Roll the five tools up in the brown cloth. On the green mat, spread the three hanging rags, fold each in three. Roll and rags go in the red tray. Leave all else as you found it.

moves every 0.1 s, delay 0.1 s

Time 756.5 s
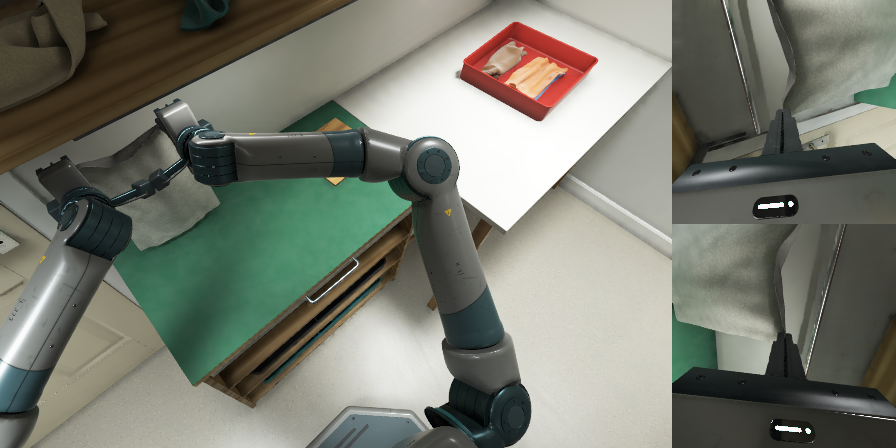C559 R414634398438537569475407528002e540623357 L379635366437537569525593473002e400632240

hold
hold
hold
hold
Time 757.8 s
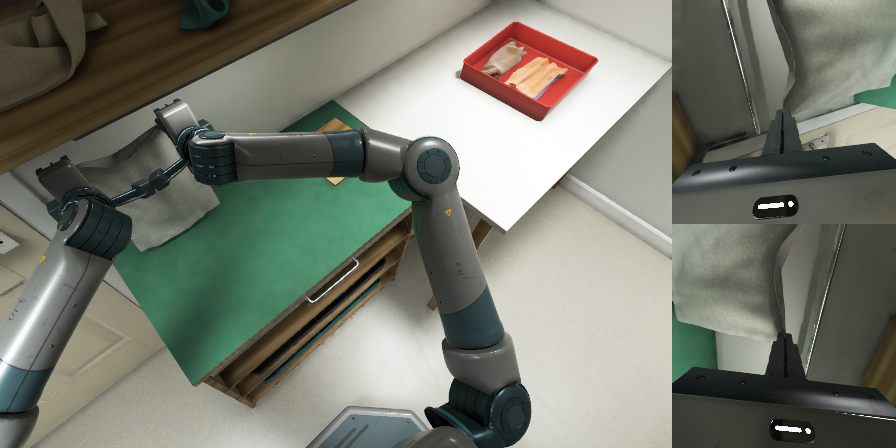C559 R414634398438537569475407528002e540623357 L378635366437537569525593473002e400632240

R493500510498500498500 L491502508498500498500
R492500511498499498500 L489502509498500498500
R492500511498499498500 L489503509498500498500
R493501511498500498500 L490505509497500498500
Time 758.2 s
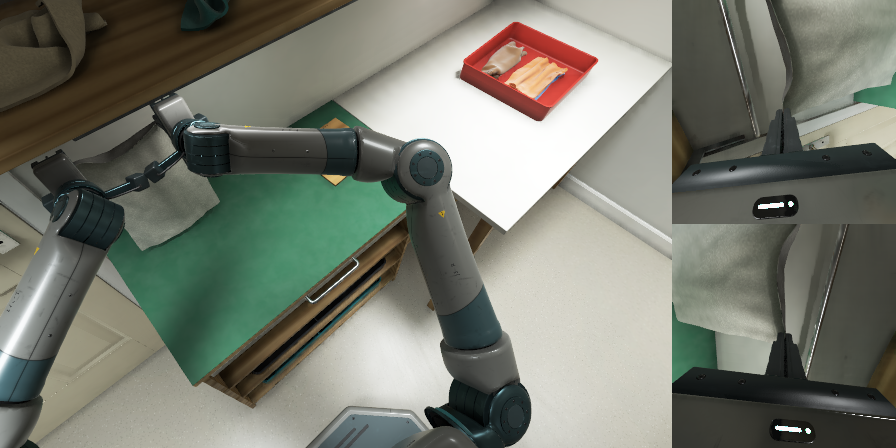C559 R412635402439540568473408530002e537624356 L375635369438540567527592470002e401633243

R494504509497500498500 L492507507497500498500
R497508505497500498500 L496510503497500498500
R502511500498500498500 L500512498498500498500e499503502
R505512495499500498500 L504512494498500498500
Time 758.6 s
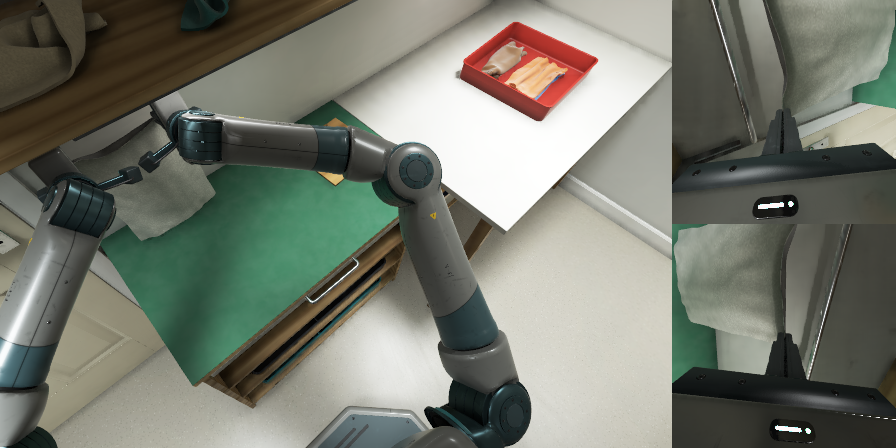C559 R409637405439544566471410533002e533626356 L372638372439544566529590467002e402634246

R508513492499500498500 L507512491
R510516489498500498500 L510516489498500498500
R512520486498500498500 L512520487498500498500
R515524483498500498500e512503506 L515523484498500498500
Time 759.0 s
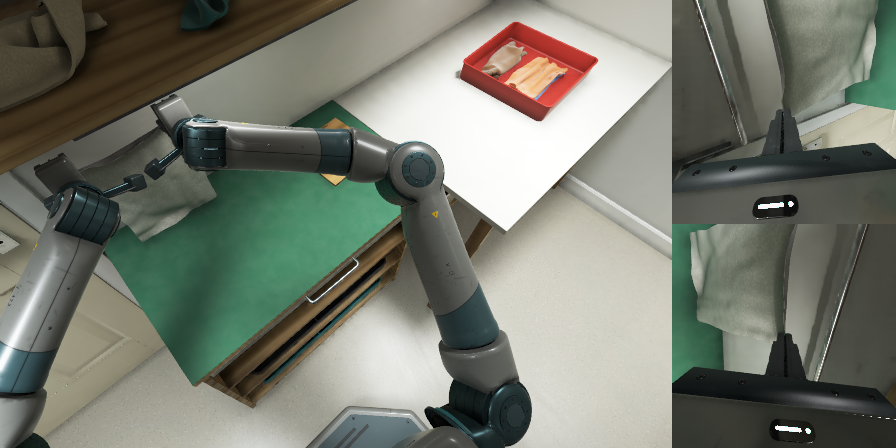C559 R411641403440546566469411534002e535626358 L374643369440546565531589465002e401635244

R518526481498500498500e514503507 L516525481498500498500
R519527479498500498500e515503507 L518527480498500498500
R519528480497500498500e513505508 L518528479498500498500
R519529479497500498500e512506507 L519528480498500498500
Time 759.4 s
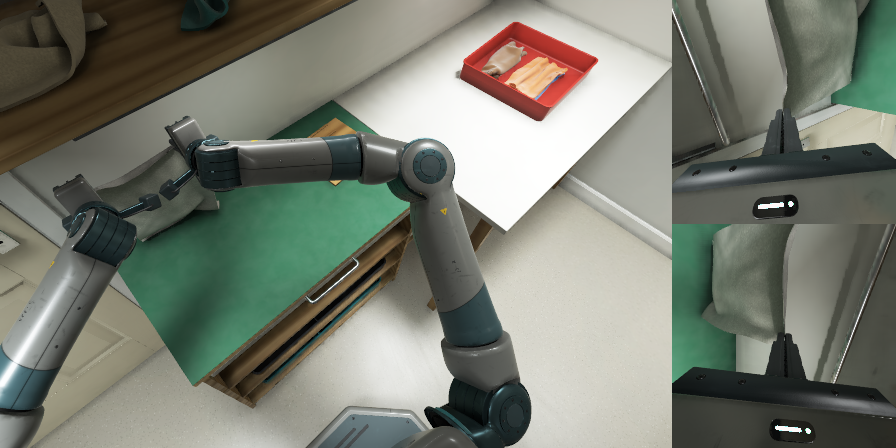C559 R417650397441548565467412535002e541627360 L379652364441549564533587464002e397637240

R519529480e511506507 L518528480498500498500
R519528479498500498500 L518527479497500498500
R519528479498500498500 L518527479
R519528479498500498500 L518527479498500498500
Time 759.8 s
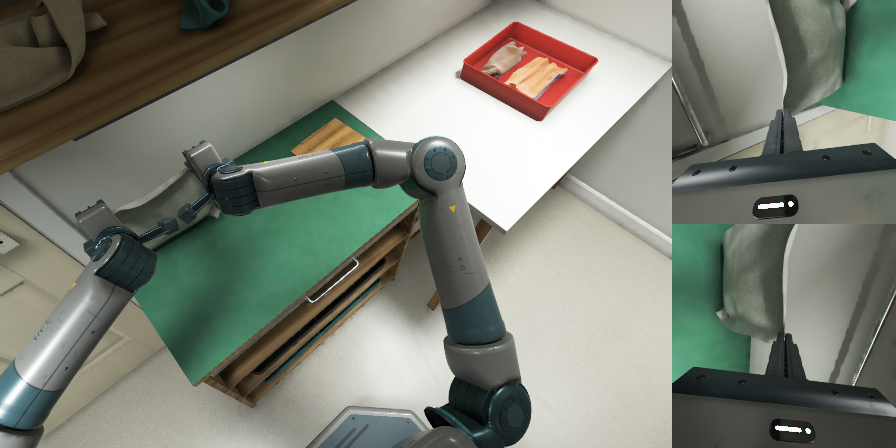C559 R423661391442551564466414538002e546628362 L385662357442551563534586462002e393640236

R519528479498500498500 L519528480498500498500e493508493
R519528480498500498500 L518528479497500498500e494507493
R519528479498500498500 L518528479497500498500e495507495
R519529479498500498500 L519528480498500498500e495509496
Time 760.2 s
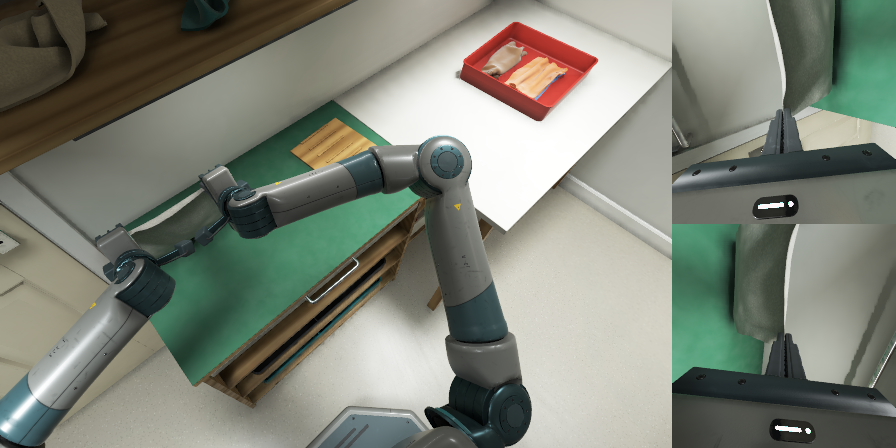C559 R429670384443553562464415539002e550630365 L391671350443553562536584460002e391643233

R519529479498500498500 L518528480498500498500
R519529480497500498500 L518527480498500498500
R519528479498500498500 L518527479498500498500
R519528479498500498500 L519528479498500498500
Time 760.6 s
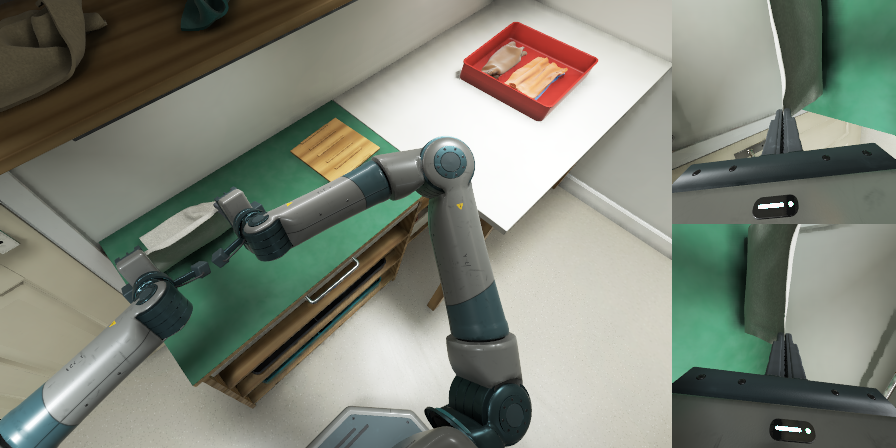C559 R436681377444556561463417541002e552633367 L397681343444556561537583458002e389645231

R519528479498500497500e500506503 L519528479498500498500
R519528480e499506503 L518527479498500498500
R519528480498500498500e499507503 L518527480498500498500
R519528479498500498500 L518527480497500498500
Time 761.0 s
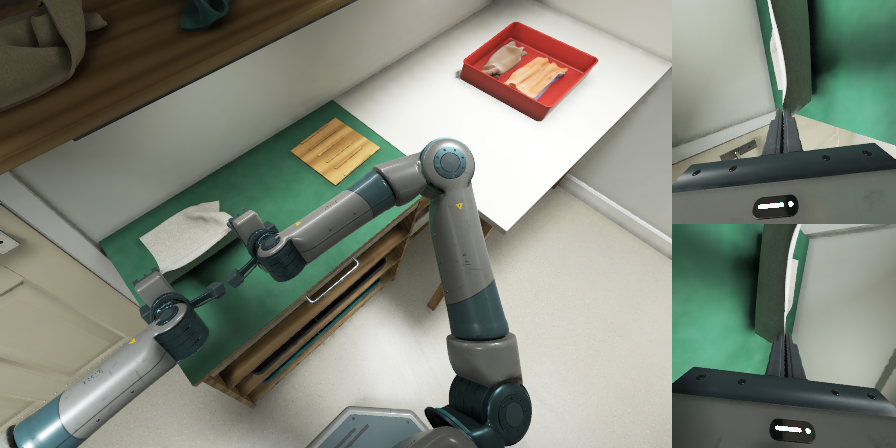C559 R442691370445558560461419543002e553635368 L404691336446558560539581457002e387649230

R519528479498500498500 L518528480
R519528479498500498500 L518527479498500498500
R519529479498500498500 L519528479498500498500
R519529479498500498500 L519527479e499511505
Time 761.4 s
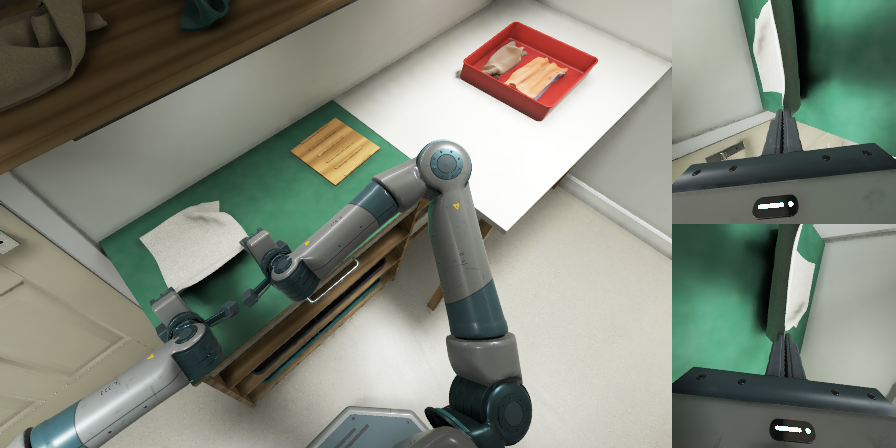C559 R448701363446560559459420544002e553638369 L410701330447561559541580455002e386653230

R518527479498500498500 L518526480498500499500e500509506
R517523481498500498500 L516523482497500498500
R514518484498500498500 L514518484
R512514487497501498500 L512514486497500498500
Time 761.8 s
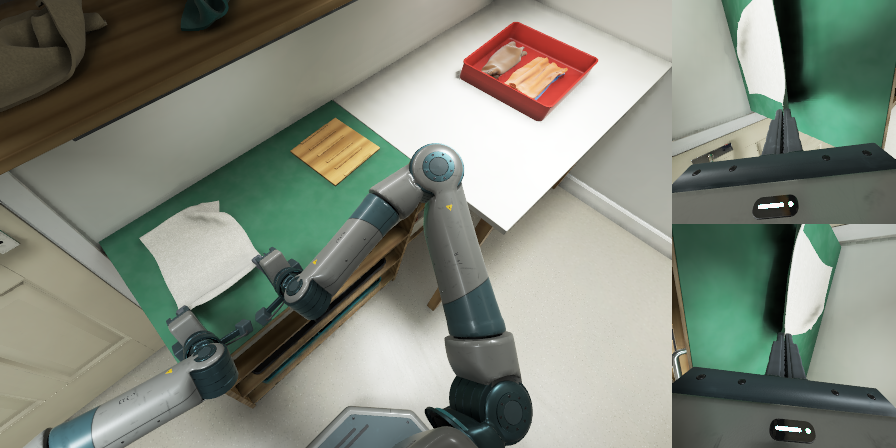C559 R455710356447562557458422546002e551642371 L416710323448563558542578453002e386656232

R511513487497501498500 L512512487498500498500
R511512487498500498500 L511512488498499498500
R512511487498500498500e497502500 L511512488498499498500
R512511488498500498500 L511511487497500498500
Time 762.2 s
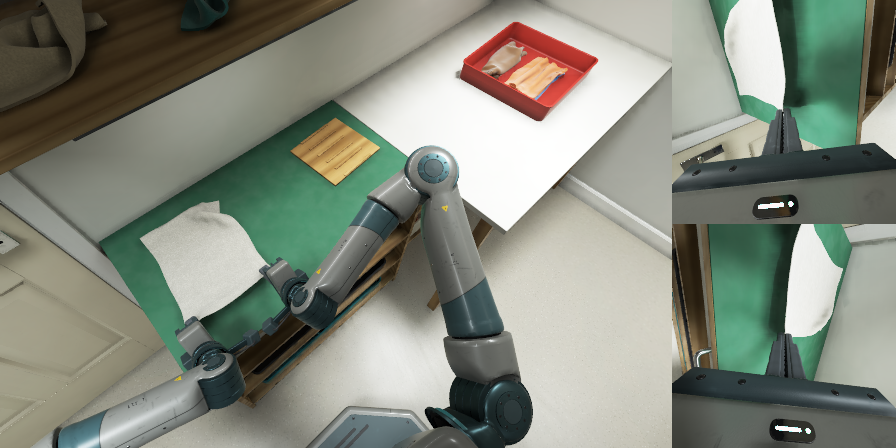C559 R459715352449565556456424548002e549644371 L420715319449565556544576452002e386658233

R511511488498500498500 L511510487
R509510489498500498500 L510508489498500499500
R507508491 L508507492
R505504495 L505504495499500499500
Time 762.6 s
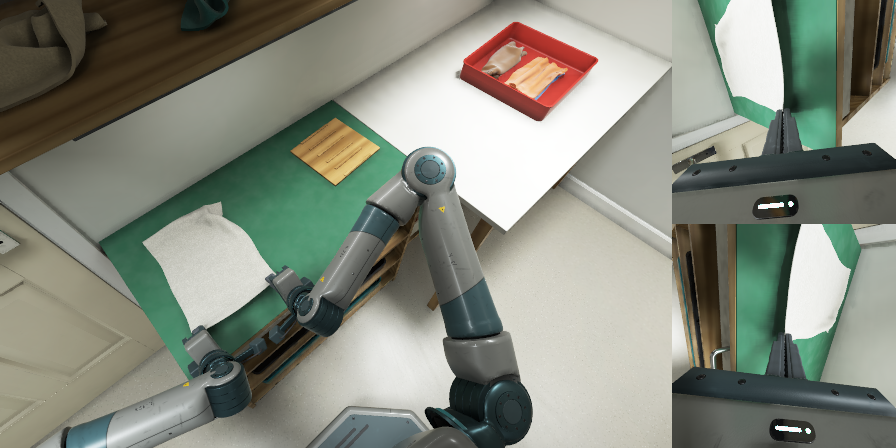C559 R462719348450567554455426550002e548645371 L423719314450568554545574450002e386660234

hold
hold
hold
hold
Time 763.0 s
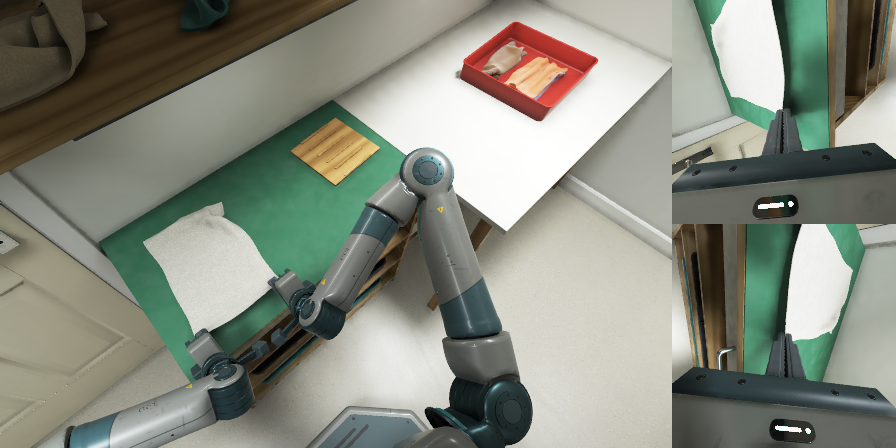C559 R463720347451568554454427550002e548646371 L424720313451568554546573449002e386660234

hold
L500500500
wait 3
R503499497499500498500 L503499498499500499500
R506499495497500497500 L506500496497500497500
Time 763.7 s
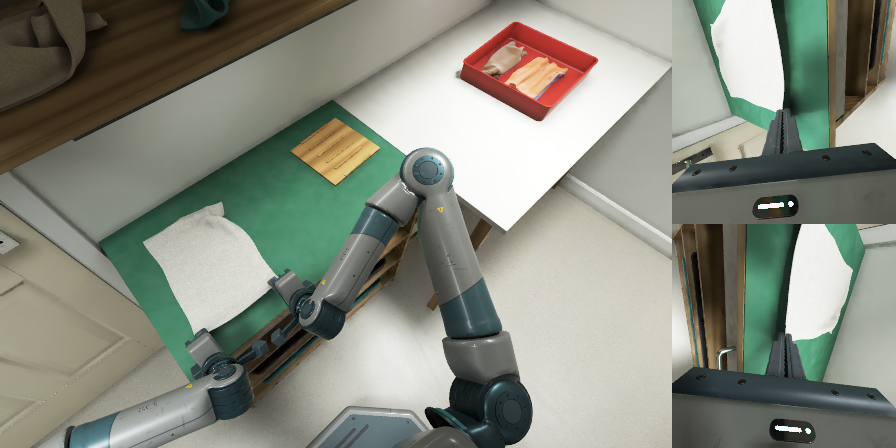C559 R463720347451568554454427551002e548646371 L424720314451569554546573449002e386661234

R509499493495500495500 L509500494495500496500
R512499492494500494500 L512500493494500494500
R514499490493500493500 L513499492493500493500
R514499490492500493500 L514499492493500493500
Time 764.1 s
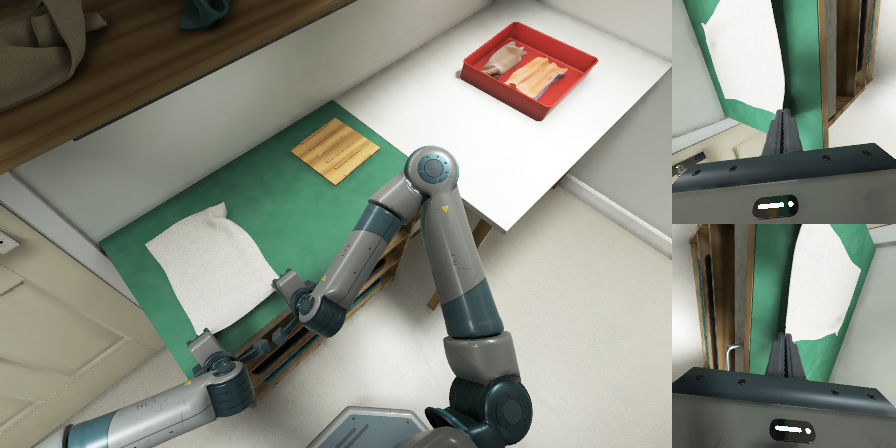C559 R466721345455574550450433554002e549644371 L427721312455574550549567445002e386660235

R512499491493500494500 L512499493493500494500
R510499493494500495500 L510499494495500495500
R506499495 L506499496
R503499497
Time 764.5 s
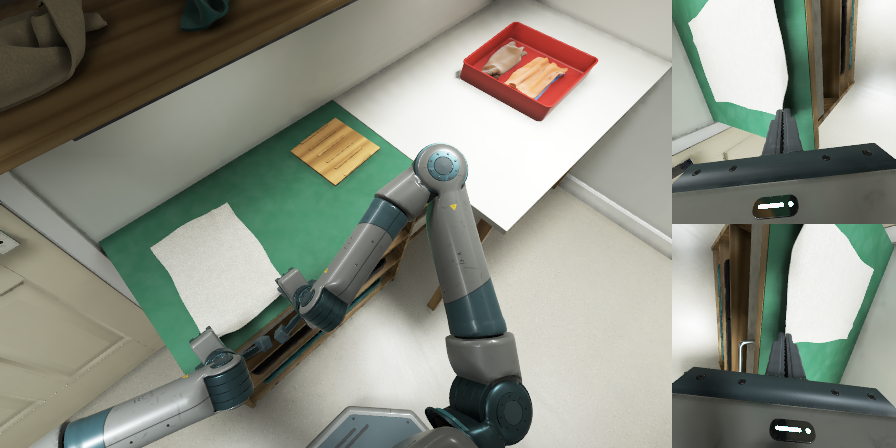C559 R470720342460580544446441559002e553642371 L431721310460580544554560440002e387658235

hold
hold
R500499500500500500510 L500499500499499500510
R499499501499500499518 L499498501499499499518
R498498502 L498498502498500499500
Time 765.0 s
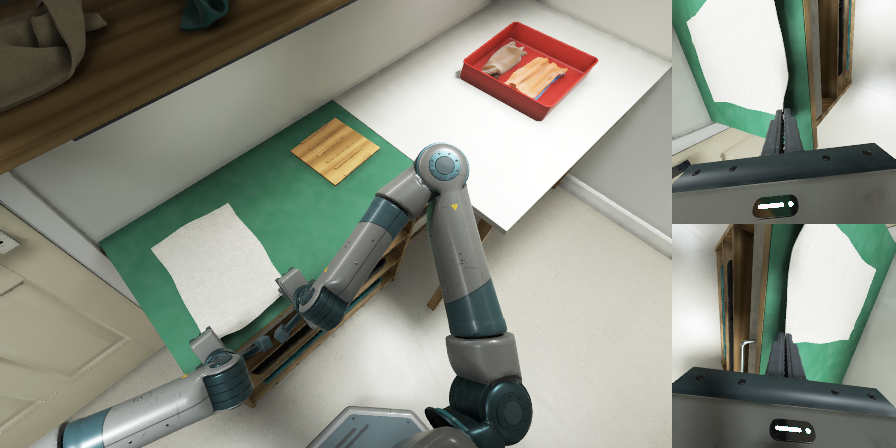C559 R470720342461581543445441560012e553642371 L431721309461581544554559440013e387658235

R498498502497500498505 L498497502497500498505
R502498498495500496500 L501498498495500496500
R506498494494500494504e504495499 L506499493494500494504
R509499490493500493500e503494498 L509499490493500493500
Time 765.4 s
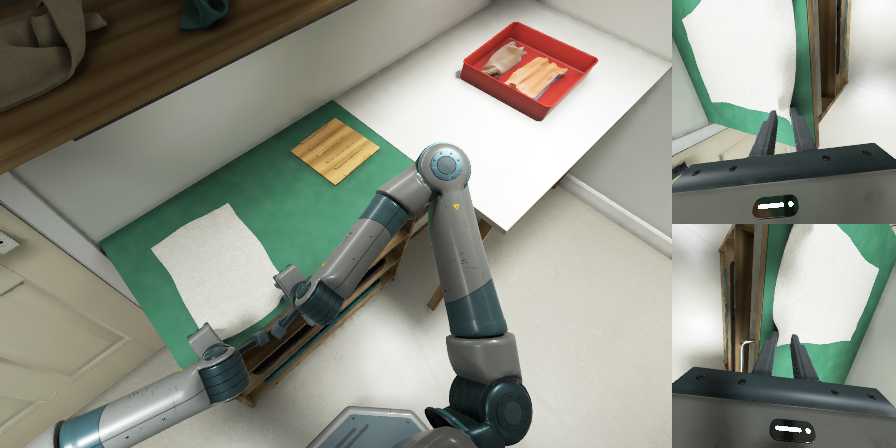C559 R470720342463583541444445562025e554642371 L431720310462583540556555438025e387657235

R510499488492500493505e503495498 L511499488492500493505e500495498
R510497487491500492500 L511497488491500492500
R510494489490501491506 L510494489490500491506
R506489493489501491500 L507489493489500490500
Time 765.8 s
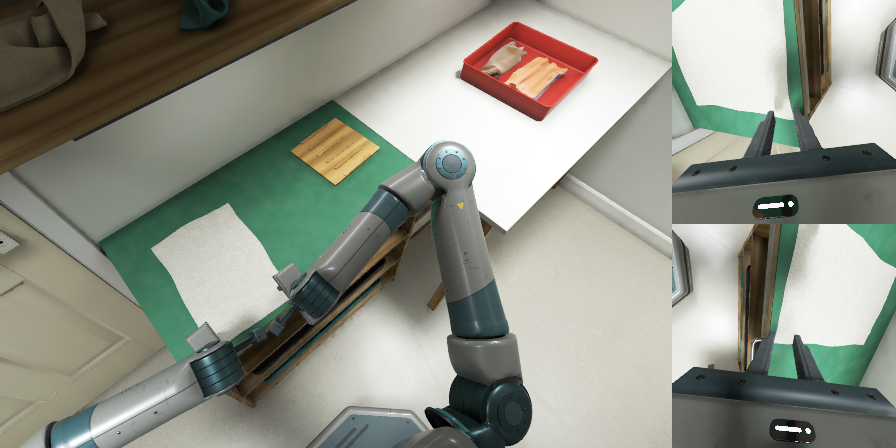C559 R473720339470590533439456566034e555639370 L434720307470590532560544434034e387656234

R502485497489500490505 L502484498489500490505
R498482501489500490500 L500482502489500490500
R496483502489500490505 L499483503489500489505
R492485502487500488500 L499486503487500488500
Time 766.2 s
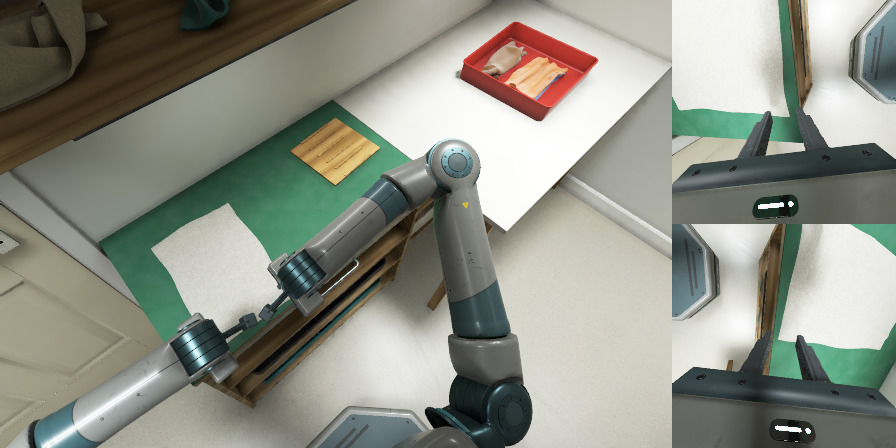C559 R474716338481596521436472571045e556638370 L435716305481596520565528429045e387654233

R490488502486500487500 L499488503486500488500
R490491502487500489500 L499491503488500489500
R492493501490500492500 L500493502491500491500
R496495500494500495500 L501495500495500494500
